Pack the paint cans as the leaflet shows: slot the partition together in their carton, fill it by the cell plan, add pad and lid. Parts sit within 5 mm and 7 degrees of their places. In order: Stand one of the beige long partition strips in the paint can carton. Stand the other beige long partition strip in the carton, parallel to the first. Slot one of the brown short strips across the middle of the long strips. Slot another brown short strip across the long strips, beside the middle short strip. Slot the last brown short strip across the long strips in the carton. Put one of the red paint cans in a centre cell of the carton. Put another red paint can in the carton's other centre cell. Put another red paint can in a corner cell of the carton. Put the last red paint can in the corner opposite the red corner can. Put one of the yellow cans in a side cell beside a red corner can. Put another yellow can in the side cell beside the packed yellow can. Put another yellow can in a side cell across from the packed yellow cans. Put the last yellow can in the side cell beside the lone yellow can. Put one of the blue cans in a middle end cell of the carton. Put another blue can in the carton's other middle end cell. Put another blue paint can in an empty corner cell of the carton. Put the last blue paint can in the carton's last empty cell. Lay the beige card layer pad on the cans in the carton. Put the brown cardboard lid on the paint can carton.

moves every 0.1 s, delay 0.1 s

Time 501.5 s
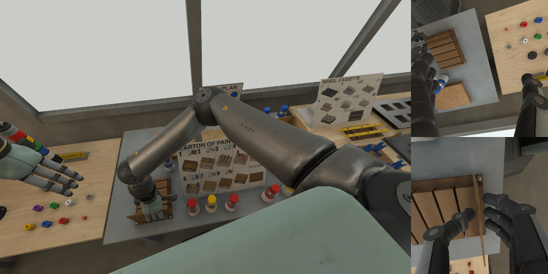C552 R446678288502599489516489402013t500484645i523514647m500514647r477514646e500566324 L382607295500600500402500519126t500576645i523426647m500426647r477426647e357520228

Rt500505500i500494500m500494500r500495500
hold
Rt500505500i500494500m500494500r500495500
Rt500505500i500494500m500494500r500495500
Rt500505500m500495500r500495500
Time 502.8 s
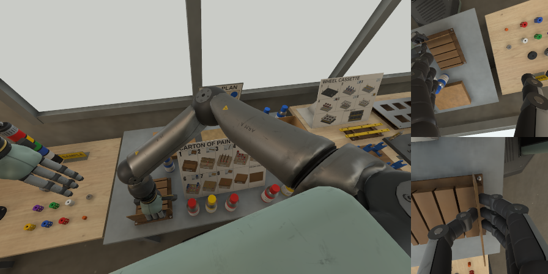C552 R446678288502599489515489402000t500490645i523506647m500507647r477508646e500566324 L382607295500600500402500519126t500576645i523426647m500426647r477426647e357520228

hold
R502484500
R503469501
R510459505501499500500
R520456511
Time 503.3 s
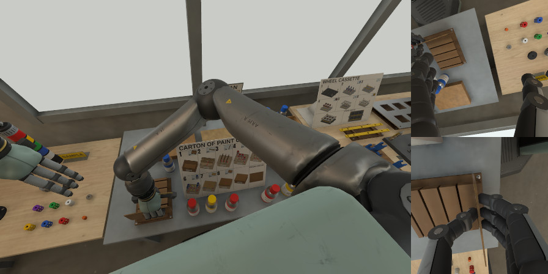C552 R447669289502599489516489402000t500490645i523506647m500507647r477508646e502562326 L382607295500600500402500519126t500576645i523426647m500426647r477426647e357520228

R532459520
R542465527e545471523 Le501500502
R547468530e551471521
R548469529e554473517
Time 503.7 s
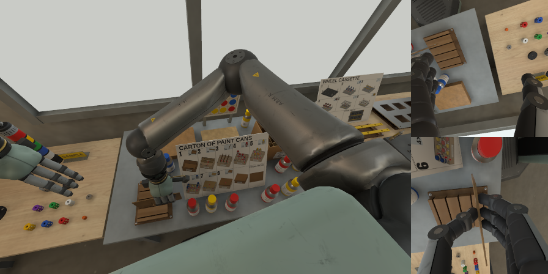C552 R461652298501600490516490402000t500490645i523506647m500507647r477508646e516549334 L383607295500600500402500519126t500576645i523426647m500426647r477426647e357520228

R548468529e556474512
R547469529e556476507
R546469529e556476502
R547469530e557476497
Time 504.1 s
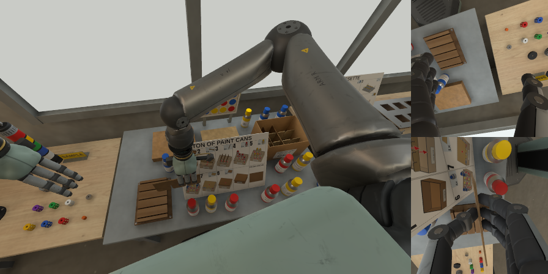C552 R481639311501599490516490402000t500490645i523506647m500507647r477508646e541538339 L382607295500600500402500519126t500576645i523426647m500426647r477426647e357520228

R548469530
R548469529
R548469529e552475483
R545471528e545474480
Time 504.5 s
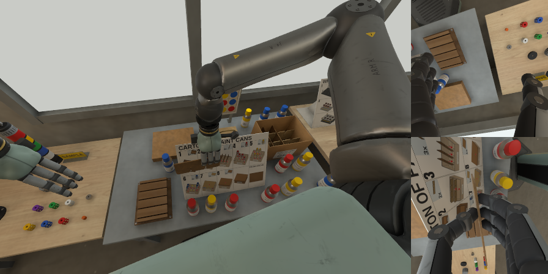C552 R501625323501599490516489402000t500490645i523506647m500507647r477508646e566529335 L382607295500600500402500519126t500576645i523426647m500426647r477426647e356520228

R535476521e533483483
R525483515
R513491508
hold
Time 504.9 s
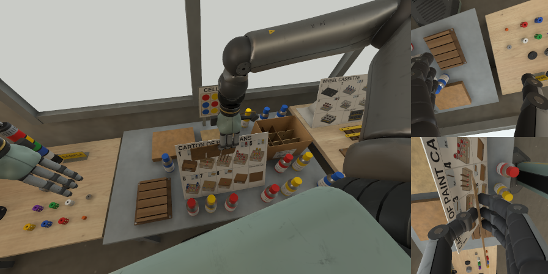C552 R515616332501599489516489402000t500490645i523506647m500507647r477508646e582521328 L382607295500600500402500519126t500576645i523426647m500426647r477426647e356520228

hold
hold
hold
hold
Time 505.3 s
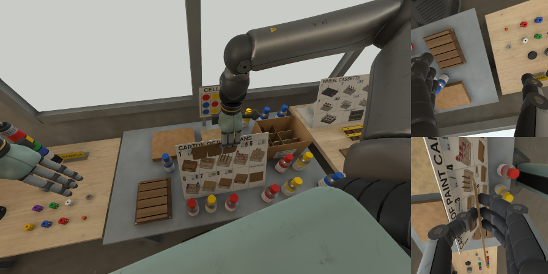C552 R515616332502599489516489402000t500490645i523506647m500507647r477508646e583521327 L382607295500600500402500519126t500576645i523426647m500426647r477426647e356520228

B499497501
B497489505
B494476510
B490463516
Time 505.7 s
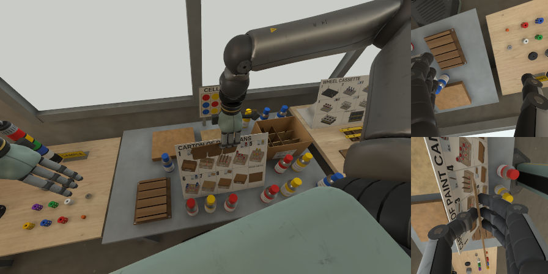C552 R516616332502599490516489402000t500490645i523506647m500507647r477508646e584521327 L383607295501600500402501519126t500576645i523426647m500426647r477426647e357520228

B487453519
B486445522
B485440525
B485439526
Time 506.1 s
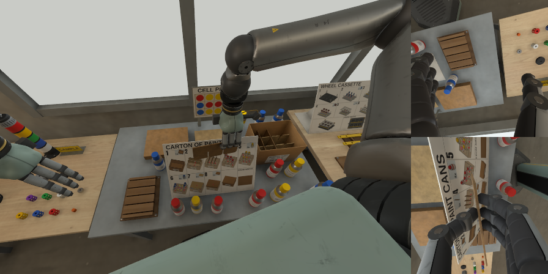C552 R516616332502599490516490402000t500490645i523506647m500507647r477508646e582521326 L383606295500600500402500520126t500576645i523426647m500426647r477426647e353520230

B484440525
Ri500496498r500496498 B485444524
B487450521
B490459517
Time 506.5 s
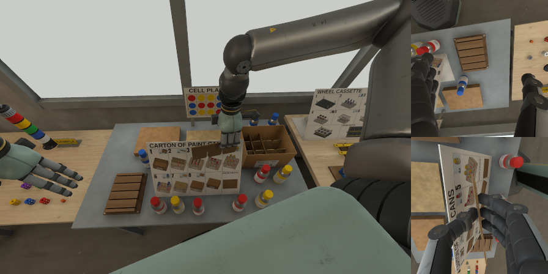C552 R515616332502599489516489402000t500490645i523506647m500506647r477508646e580521326 L382607295500600500402500519126t500576645i523426647m500426647r477426647e353520229

B493471512
B495483507
hold
hold
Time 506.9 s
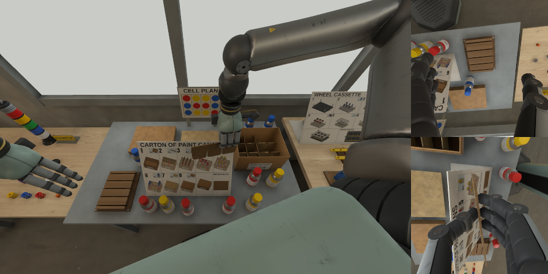C552 R514616332502599489516489402000t500490645i523506647m500506647r477508646e580521327 L381606295500600499402500519126t500576645i523426647m500426647r477426647e354520228

hold
hold
hold
hold
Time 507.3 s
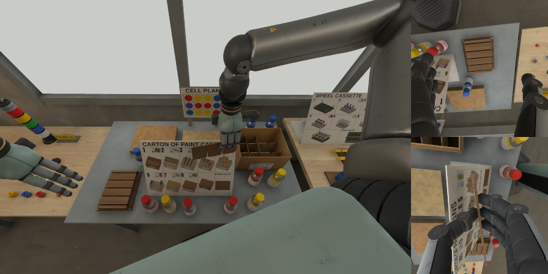C552 R516616332502599490516489402000t500490645i523506647m500506647r477508646e584521327 L382607295500600500402501519126t500576645i523426647m500426647r477426647e357520228

hold
hold
hold
R515503501500495500500
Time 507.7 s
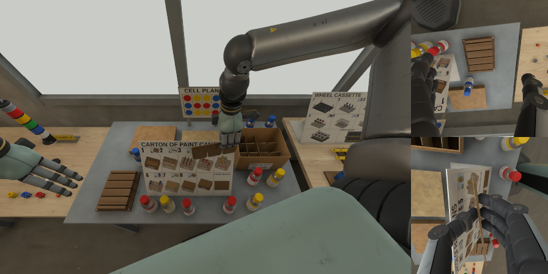C552 R515616332502599490516489402000t500490645i523506647m500506647r477508646e583521327 L382607295500600500402500519126t500576645i523426647m500426647r477426647e356520228

R533507504500489500500
R549510511500481500500
R559513518501474500500e537512482
R561515525500469500500e534512482
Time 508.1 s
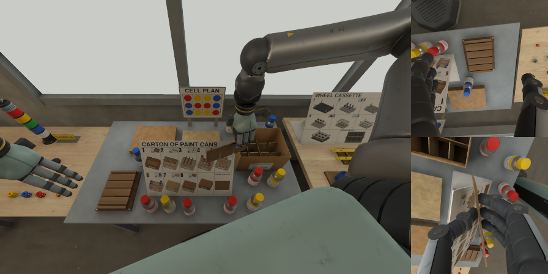C552 R531619336504599490536489407000t500490645i523506647m500506647r477508646e592524324 L382607295500600500402500519126t500576645i523426647m500426647r477426647e357520228

R557515530500465500500e526513485
R553515534501463500500e520510487
R551515538501463499500
R549514541501464499500
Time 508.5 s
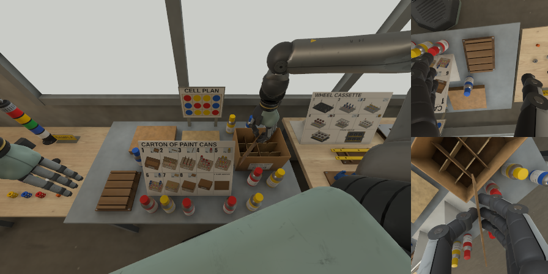C552 R555626349507599493577490437000t500490645i523506647m500506647r477508646e605529315 L382607295500600500402500519126t500576645i523426647m500426647r477426647e356520228

R548515542501465499500
R547515544501467500500
R544513543501471500500
R536510535501479499500
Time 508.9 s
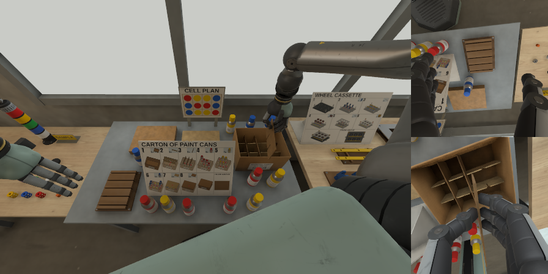C552 R576633367510599497598490482000t500490645i523506647m500506647r477508646e608533314 L382607295500600500402500519126t500576645i523426647m500426647r477426647e356520228

R526507526501486499500e496509506
R513503514501493500500
R503500503501498500500
hold
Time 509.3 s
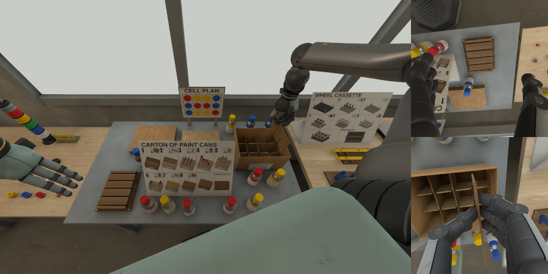C552 R586636376510599499599490499000t500490645i523506647m500506647r477508646e607537315 L382607295500600500402500519126t500576645i523426647m500426647r477426647e356520227

hold
hold
hold
hold
hold
